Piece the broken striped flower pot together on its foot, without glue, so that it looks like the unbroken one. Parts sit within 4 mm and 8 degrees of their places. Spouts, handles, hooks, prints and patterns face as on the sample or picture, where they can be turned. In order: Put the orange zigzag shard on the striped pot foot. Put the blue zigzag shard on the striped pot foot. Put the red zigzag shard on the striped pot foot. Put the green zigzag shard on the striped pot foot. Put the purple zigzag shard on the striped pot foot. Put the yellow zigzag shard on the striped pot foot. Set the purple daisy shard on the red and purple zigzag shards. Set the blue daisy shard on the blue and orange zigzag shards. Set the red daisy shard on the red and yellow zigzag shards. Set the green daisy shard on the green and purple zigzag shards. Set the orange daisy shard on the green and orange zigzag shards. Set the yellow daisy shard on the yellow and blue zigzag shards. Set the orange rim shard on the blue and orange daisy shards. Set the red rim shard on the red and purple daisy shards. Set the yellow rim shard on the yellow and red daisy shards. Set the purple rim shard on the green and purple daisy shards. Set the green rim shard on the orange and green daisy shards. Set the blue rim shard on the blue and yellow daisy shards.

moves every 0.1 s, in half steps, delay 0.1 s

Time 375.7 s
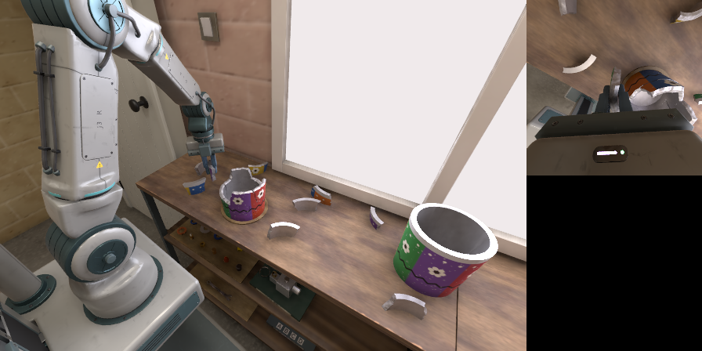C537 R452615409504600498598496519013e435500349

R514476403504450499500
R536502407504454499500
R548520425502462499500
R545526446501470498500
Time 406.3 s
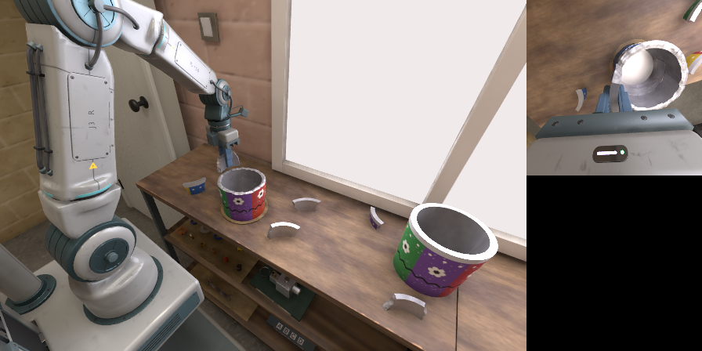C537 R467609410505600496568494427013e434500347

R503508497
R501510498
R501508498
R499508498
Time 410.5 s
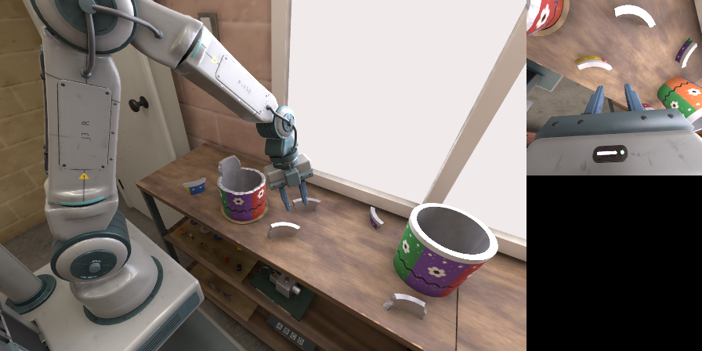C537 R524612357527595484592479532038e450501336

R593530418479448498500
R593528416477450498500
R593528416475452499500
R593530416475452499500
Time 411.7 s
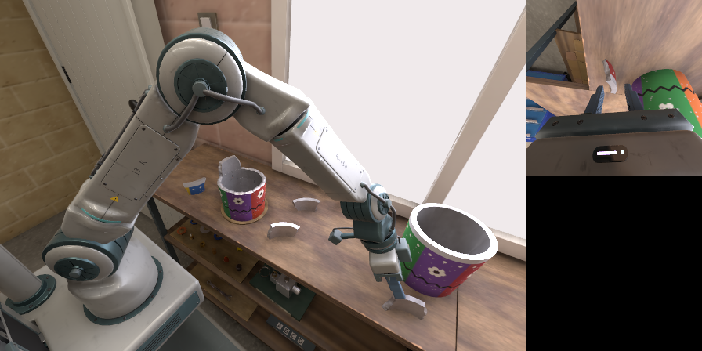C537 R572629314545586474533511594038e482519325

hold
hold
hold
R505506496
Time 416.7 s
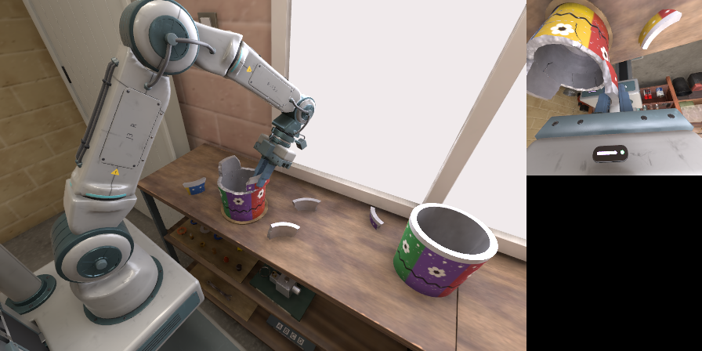C537 R492604378452582469561506421014e459511353

R497500503
R493502506
R492504508500498500500
R494504508
R493504506
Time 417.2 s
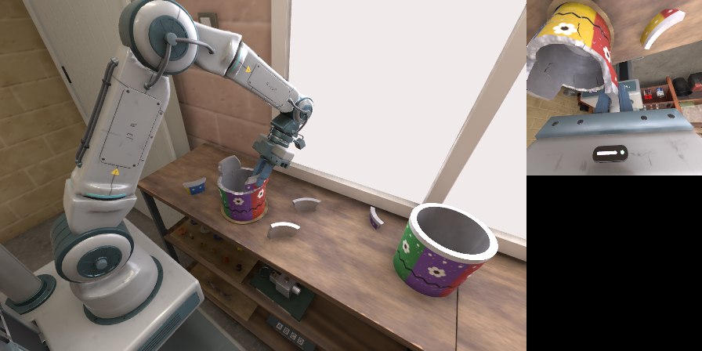C537 R491605379452582468562506422014e458511354

R493506506502500499500
R495508505
R497508505
R497508503
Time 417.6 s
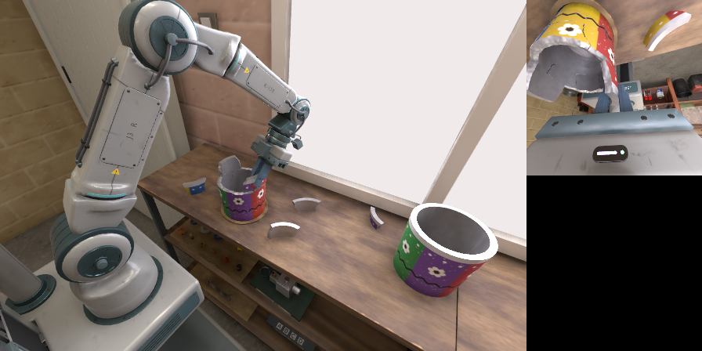C537 R490606380452582469562506422014e458511355

R497510503
R499510502
R501510502
R500508500
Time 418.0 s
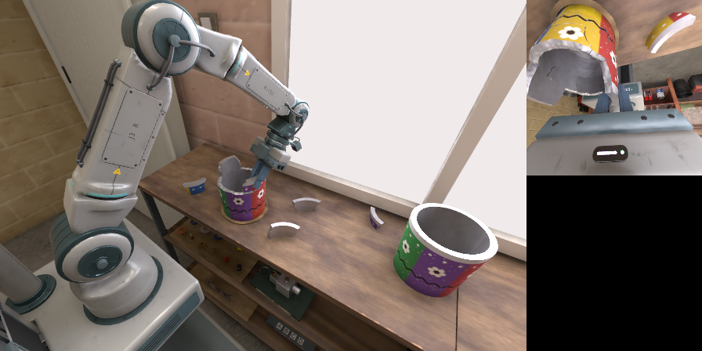C537 R489608381452582469562506422014e459512356

R500500500
hold
hold
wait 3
R499500498500500500524
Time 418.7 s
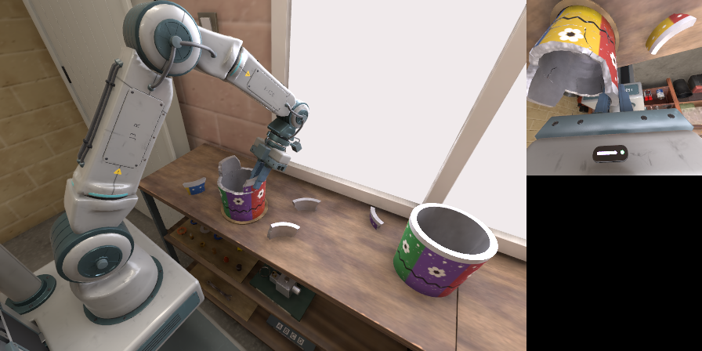C537 R489609381452582469562506422014e459512356

hold
hold
hold
hold
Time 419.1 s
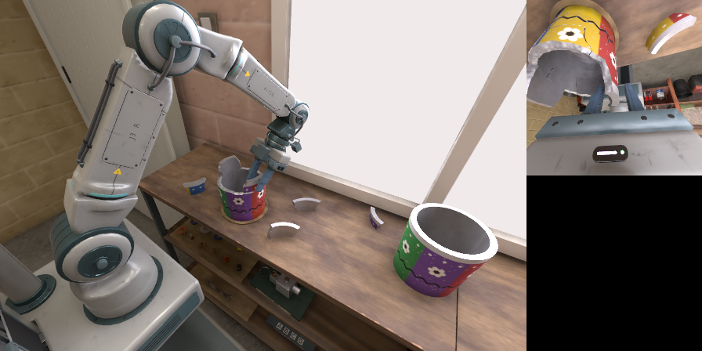C537 R489609381452582469562506422038e459512355

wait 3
R500498500
R503492503
R508486506
R516474512
R525458516
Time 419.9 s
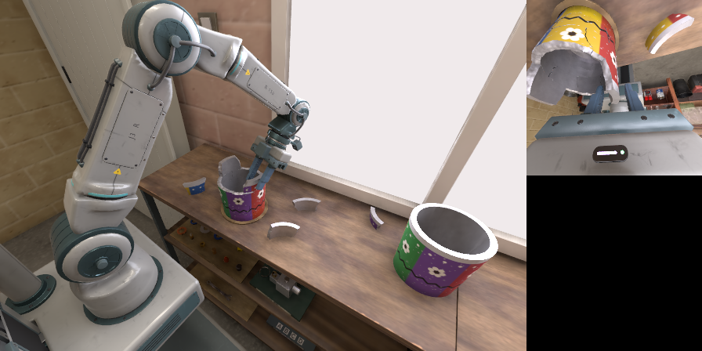C537 R490606382452582469562506422038e459512355

R533446516499502498500
R537442515500504494500
R539454506501510489500
R539476498500516484500
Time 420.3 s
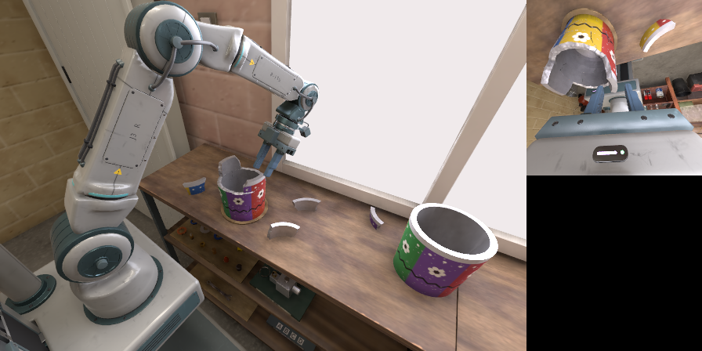C537 R497595385454584470561504421038e459511355

R542510486500524477500
R545540477502530470500
R546568462506538463500
R544586450507546459500
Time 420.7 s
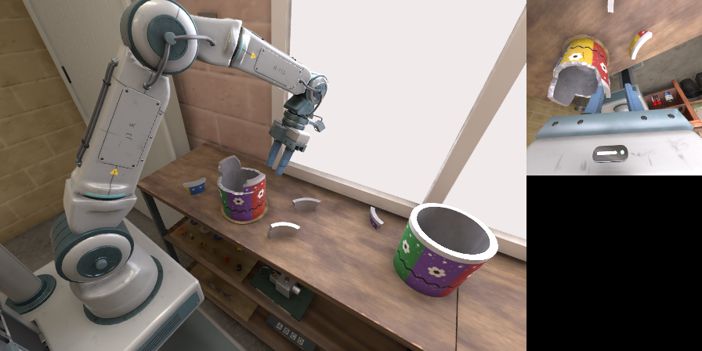C537 R505597382463590477547497412038e458510353

R531594446510546462500
R518592445511542466500
R503580451511534474500
R495566460508524483500
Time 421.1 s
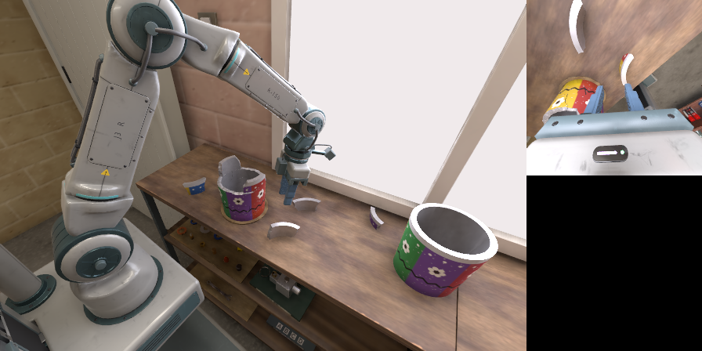C537 R512619370486599494512495401038e456507347

R493548475504512491500
R495534489503506495500
R496518495501502498500
hold
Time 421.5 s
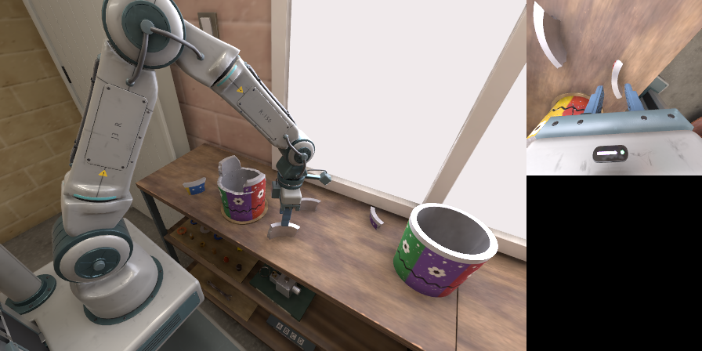C537 R511628366492600498503498400038e457507347

hold
hold
R500508500
R500518500
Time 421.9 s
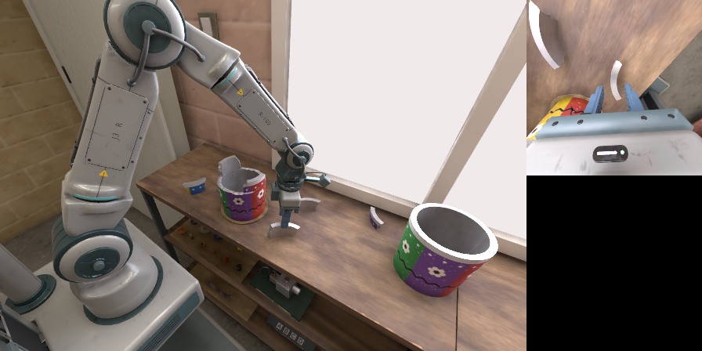C537 R511629365492600498503498400038e457507347

R498532501
R498542501501500498500
R498544501
R498540499
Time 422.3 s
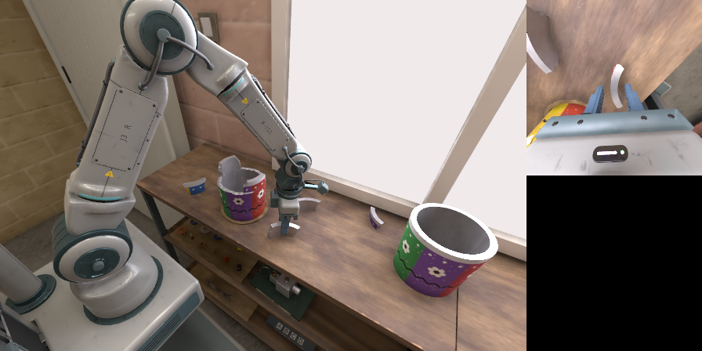C537 R511636365493600498503499400038e461510349

R498530499
R498518501
R500508500
hold
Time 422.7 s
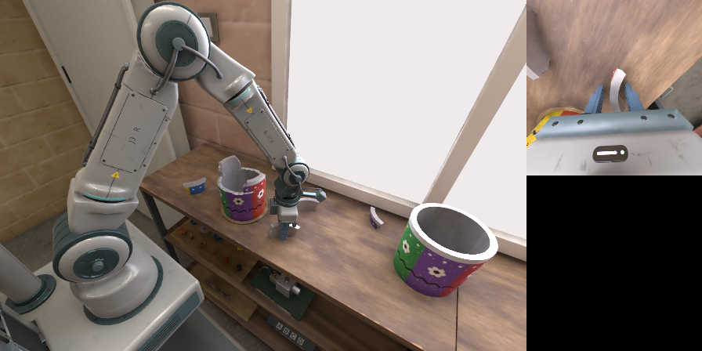C537 R510642365493600499503499400038e464513351

R500500500
hold
R500500500500500500462
hold
R500500500
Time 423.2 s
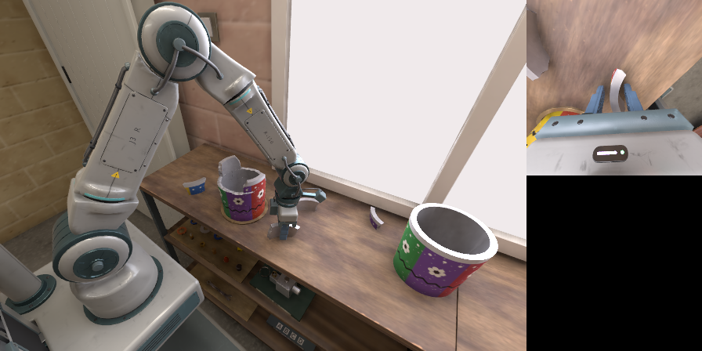C537 R510642365493600499503499400013e464513351

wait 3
R500496500
R500488500
R501478502500502500500
R503466512498512501500
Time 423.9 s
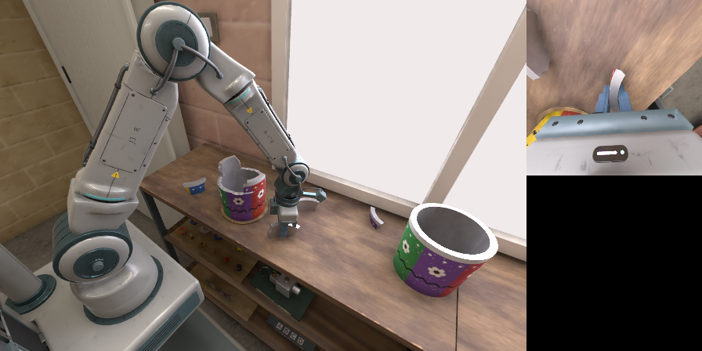C537 R510640365493600499503499400013e463512350

R505458526498524501500
R512454542498540499500
R518452557496554499500
R526444570495568497500
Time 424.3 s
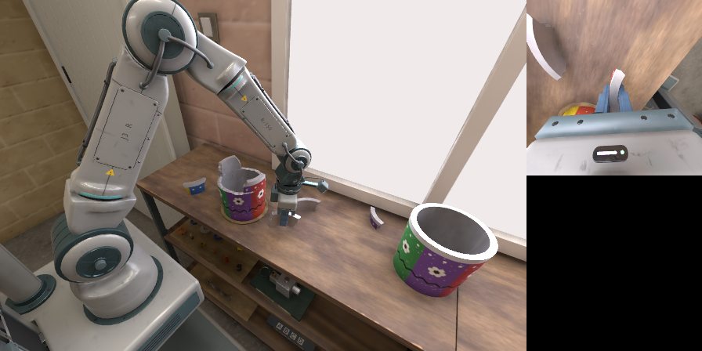C537 R512631372493600499481497402013e458510353

R528438579495576497500
R523434581495580497500
R509436578496578499500
R479436568496576499500
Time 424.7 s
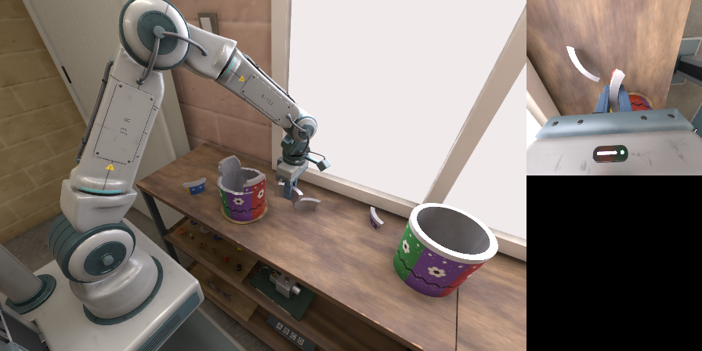C537 R517618388494600499432495427013e452511361

R452440557495572497500
R435454543495560497500
R436472530498546499500
R452490515498530501500
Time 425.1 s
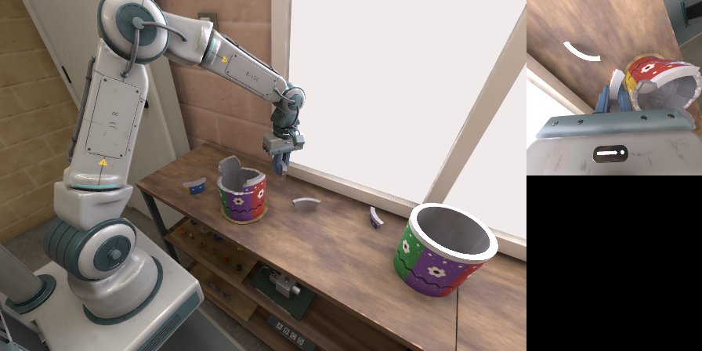C537 R507607400495600499406494467013e441508362

R468502505500516500500
R485506500
hold
hold
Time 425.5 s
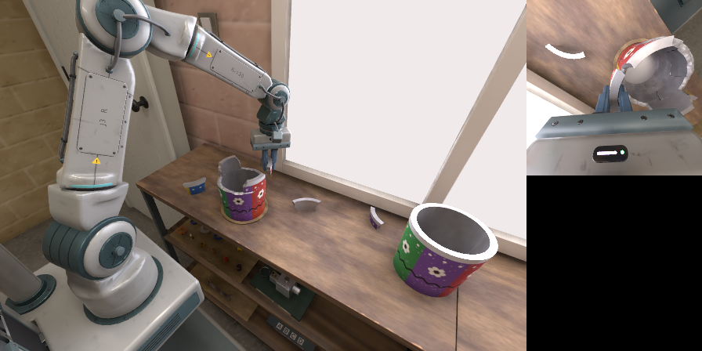C537 R501607401495600499403495477013e438506361

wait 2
R498500499
R493500498
R491502498
R489502497
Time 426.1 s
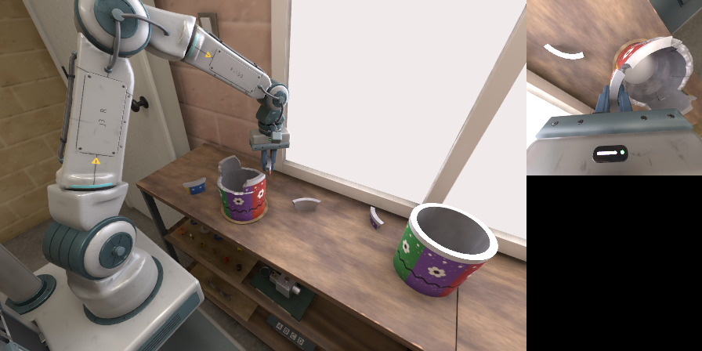C537 R500608401495600499403495477013e438506361

R489504497
R491504496
R491506498
R493506498
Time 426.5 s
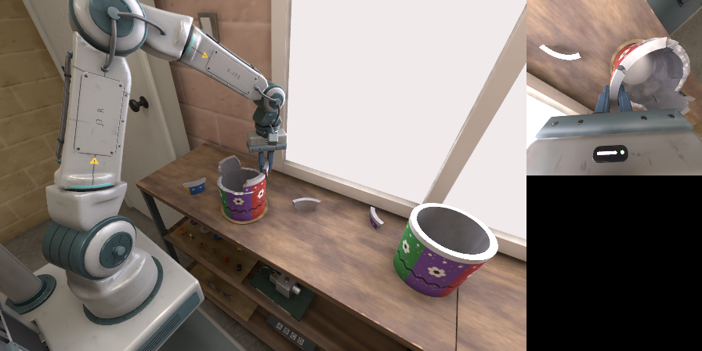C537 R498609400495600499403494477013e437506360

R493508498
R496508499
R496510499
R498510499
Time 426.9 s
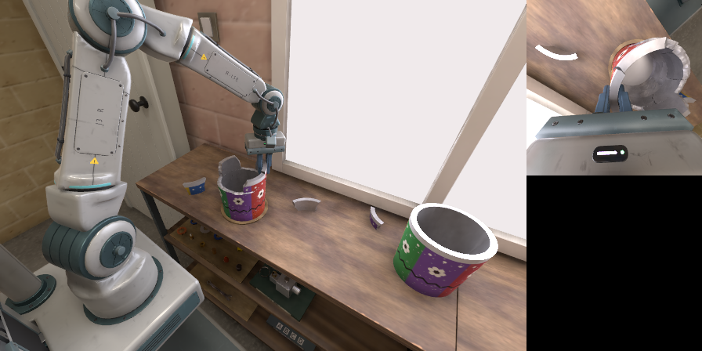C537 R497611400495600499403495477013e437506361

R498510501
R500508500
R500504500
R500500500
hold
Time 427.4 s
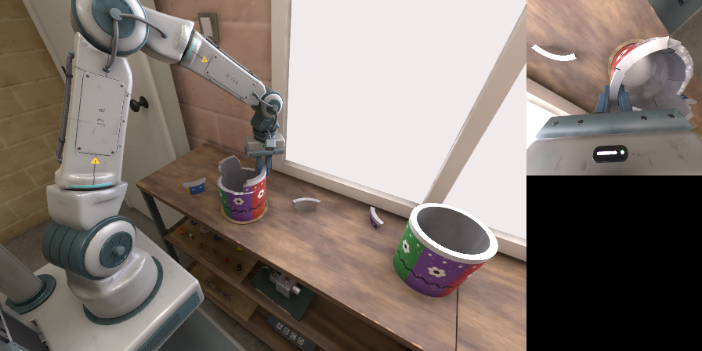C537 R497612400495600499403494477013e437506361

hold
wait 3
R500500500501500502525
hold
hold
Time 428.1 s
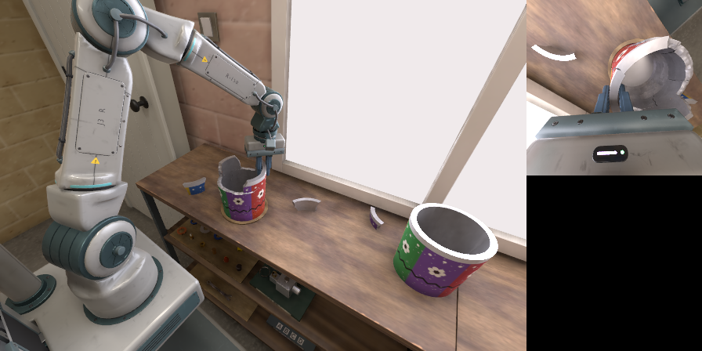C537 R497612400494600499403494477038e437506361

hold
R499498498
R499496498
R500488500
R502478501
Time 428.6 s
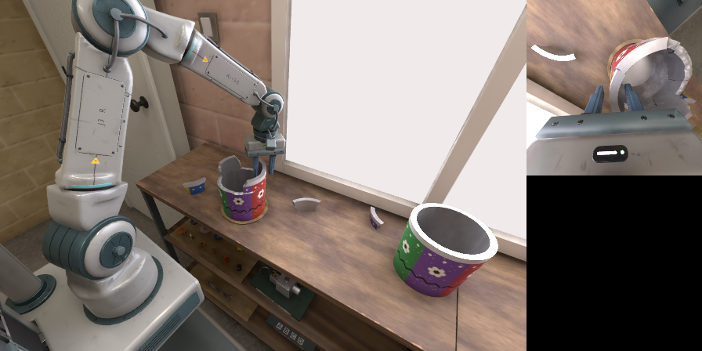C537 R496611400494600499403494477038e437506361

R504458501
R504444499
R504440499
R508450498
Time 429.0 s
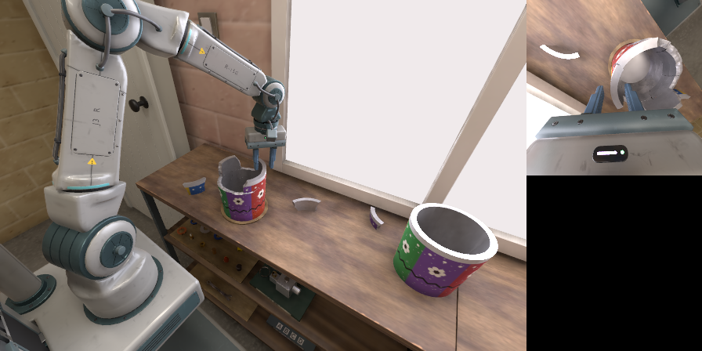C537 R497602400494600500403494477038e435503357

R524472495499502498500
R542496488501504498500
R563516480503506495500
R580528474505508495500
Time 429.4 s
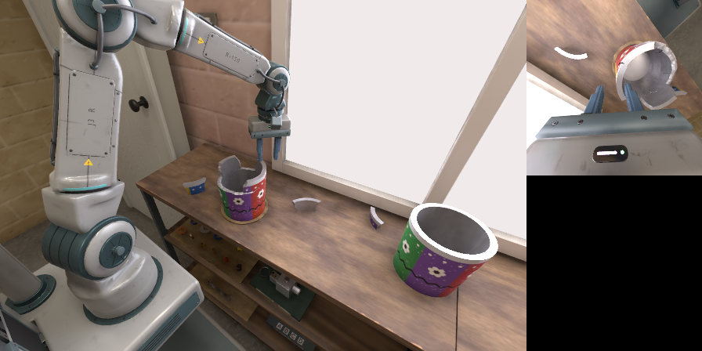C537 R503598398495600500402495478038e438504357

R597538469504510493500
R611544465504510493500
R615546466506510492500
R615548464508510492500
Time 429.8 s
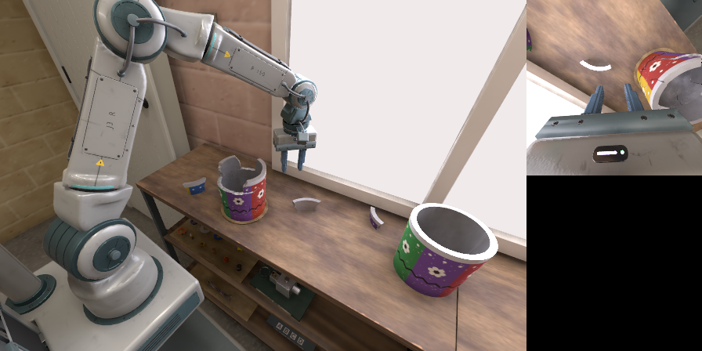C537 R525606391500600503401501485038e452512363

R615550464507510490500
R617550465506510490500
R617548465506510492500
R615548464508510492500
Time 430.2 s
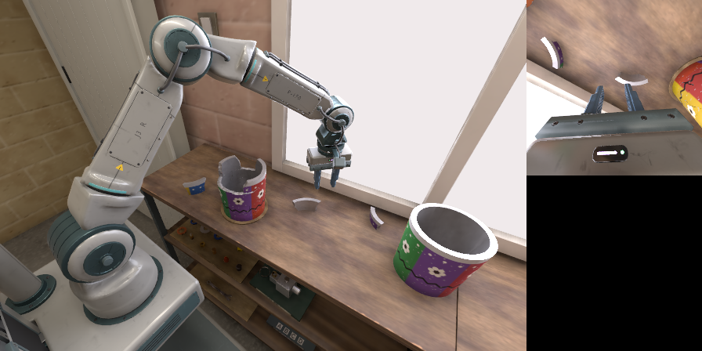C537 R546615385506600507401506492038e465520364

R611546465508510492500
R604544469506510492500
R589538475507508494500
R569532481505506495500
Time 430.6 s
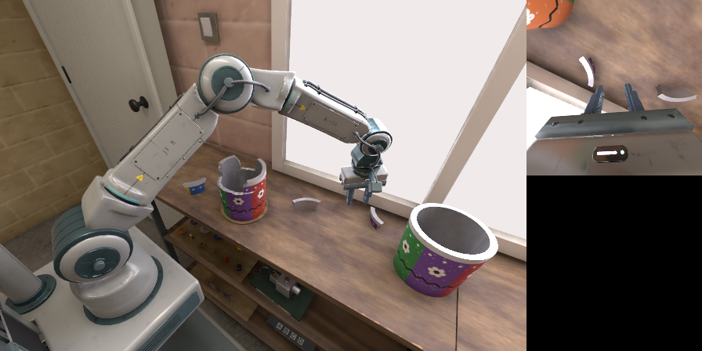C537 R572626377512599512401512500038e485538360

R542524488503504495500
R522520498
R509512502
hold
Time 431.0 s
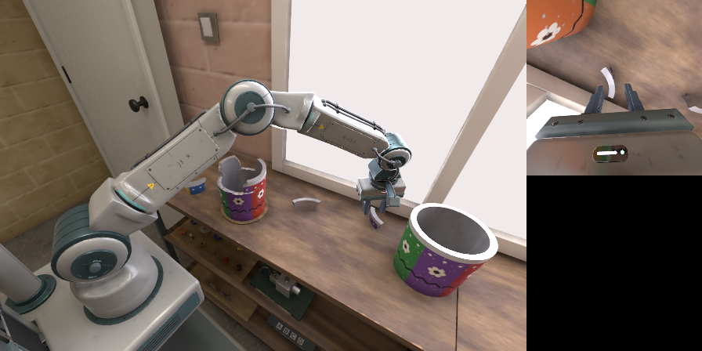C537 R580631375514598513401514503038e490543359

hold
hold
hold
R502504501
R504512501
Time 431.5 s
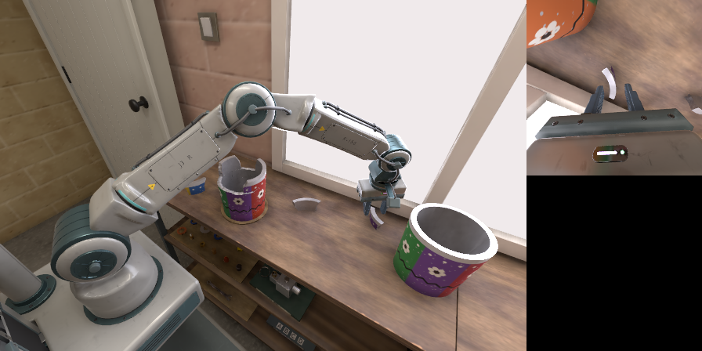C537 R581631375514598513401514503038e490544359

R507524502502500499500
R507530504
R505532505
R505530505
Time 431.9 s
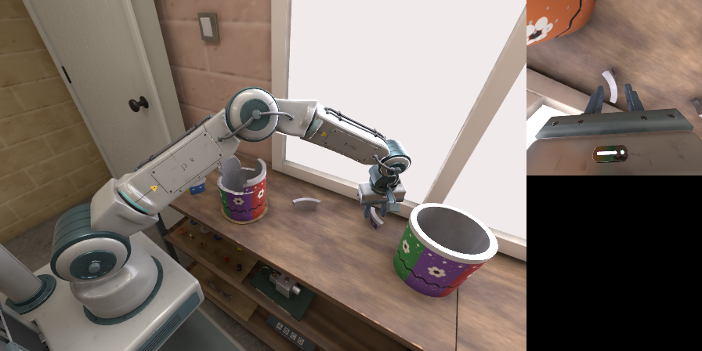C537 R582636375515598514401514503038e492547359

R503522503
R502512501
R501506502
hold
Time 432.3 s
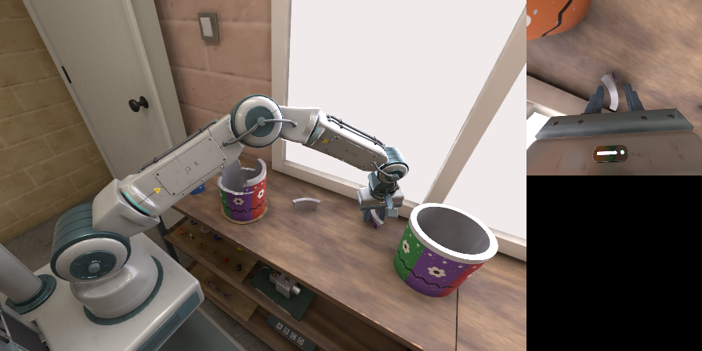C537 R583640376515598514401514503038e493549359

hold
hold
R500500500500500500462
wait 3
R500498500
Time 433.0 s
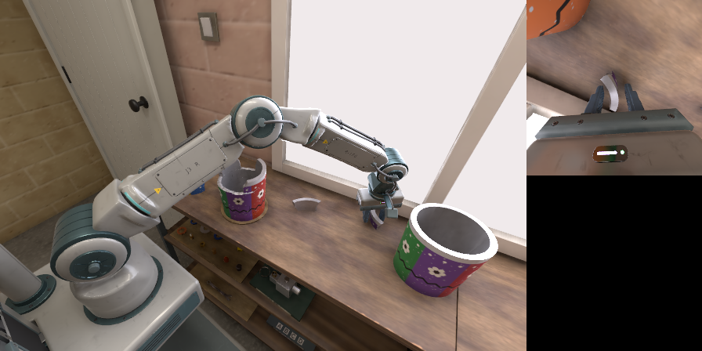C537 R583641376515598514401514503034e493550359

R500496500
R500488500
R499480496
R499476488
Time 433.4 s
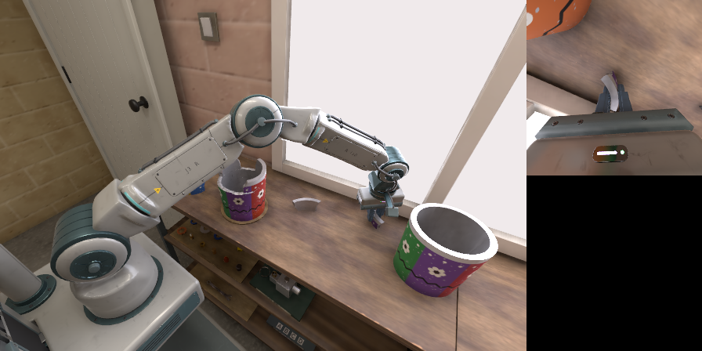C537 R583638376515598514401514503013e493548359

R494478477500498500500
R476478467498492501500
R452480461496484501500
R425474463497474503500
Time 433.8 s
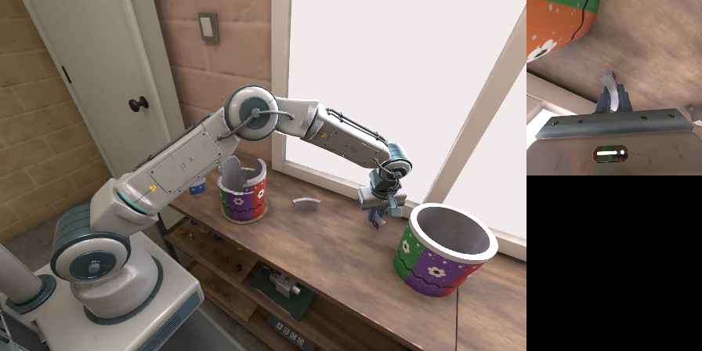C537 R578634370514598514401514497013e490541357

R404470467495466504500
R389464473495462504500
R381462477495460504500
R378460478495458504500
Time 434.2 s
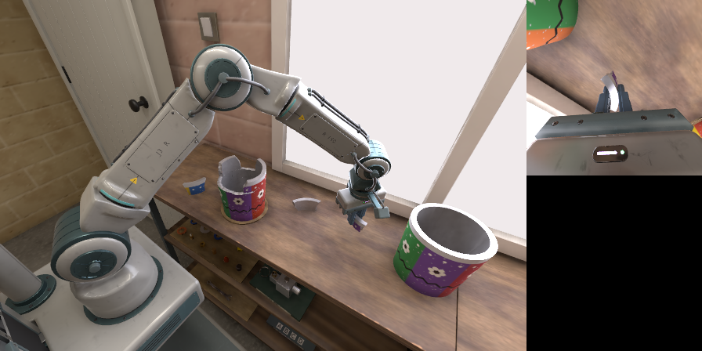C537 R556627363509599513405512471013e476523352

R377460482495458505500
R376460489495458505500
R378460493497456505500
R375460497497456505500
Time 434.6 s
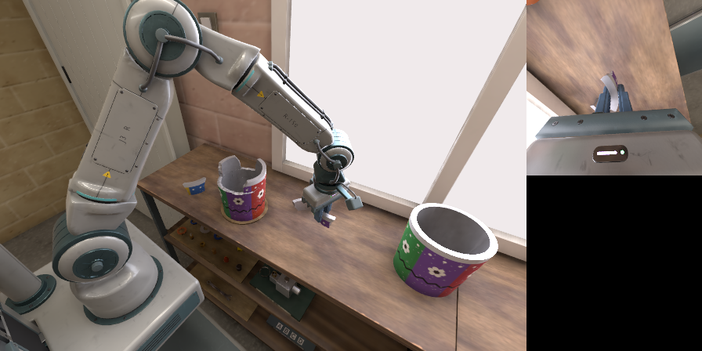C537 R530619360502599512419509443013e459508345

R376460501499458504500
R375460508499458504500
R376460510500458506500
R378460515500458506500
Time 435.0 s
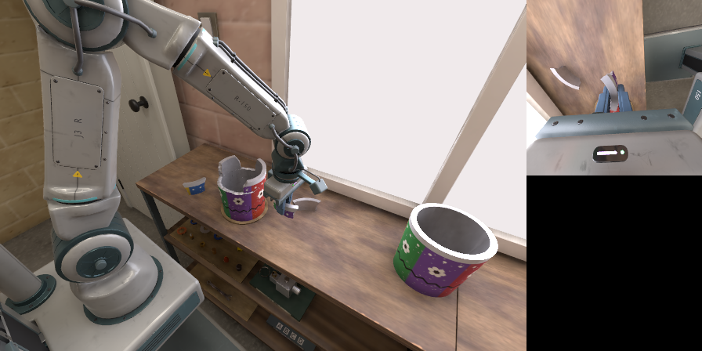C537 R503611361496599511440507420013e440498335

R381460521502458506500
R388464529502460506500
R398468535501466504500
R423480542501474504500
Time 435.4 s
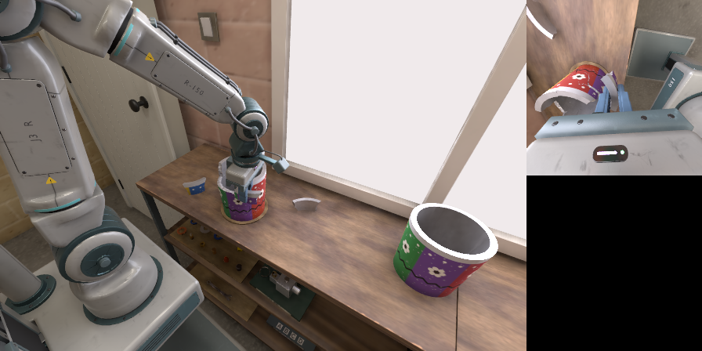C537 R480604367491599510464506407013e425494324

R448490544501482504500
R477504537
R495512526
hold
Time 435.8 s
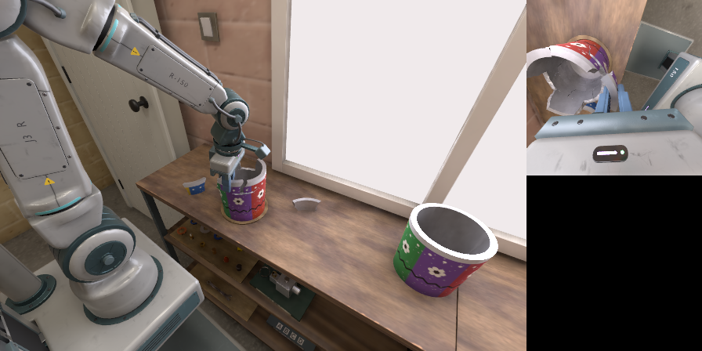C537 R473604374488599509472506404013e424494325

R501502504502498499500
hold
R500500500500500500500
hold
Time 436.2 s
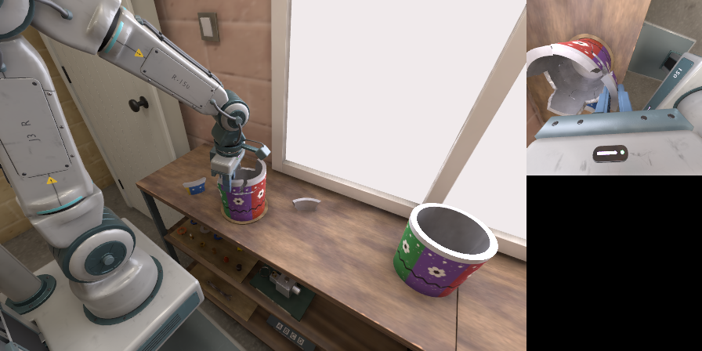C537 R473604375488599510472506404013e425494325

hold
hold
R501500504
R502500508
R503502512
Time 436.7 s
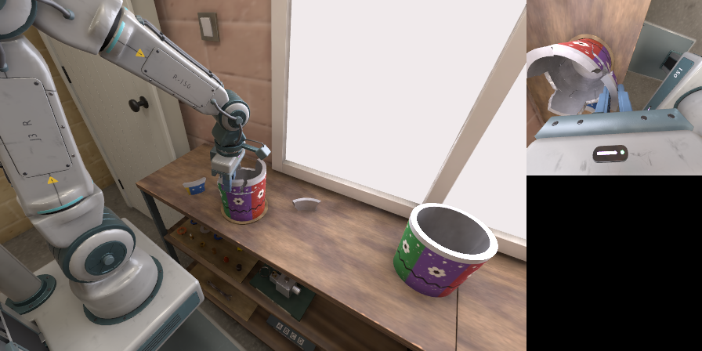C537 R473605376488599510472506404013e425494326

R503504512
R505504509
R504504507
R502506508
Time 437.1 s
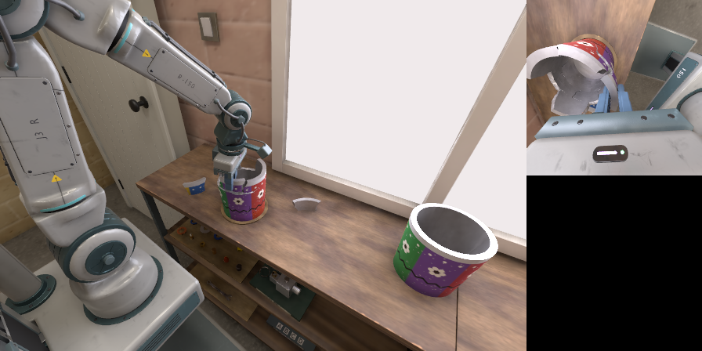C537 R474605378488599510472506404013e427495328

R502508508
R502510506
R501510504
R501510502
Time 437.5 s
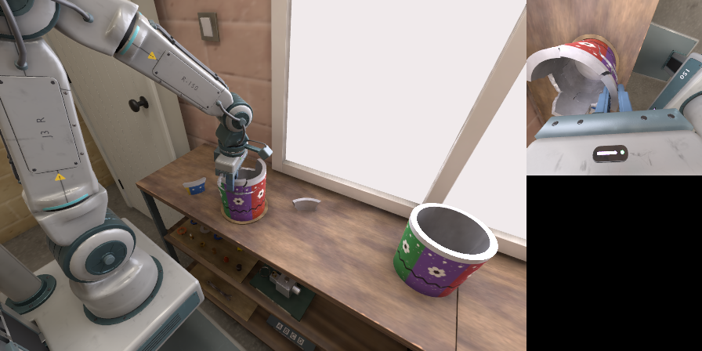C537 R474608379488599510472506404013e428495330

R501510502
R500508500
R500506500
R500500500
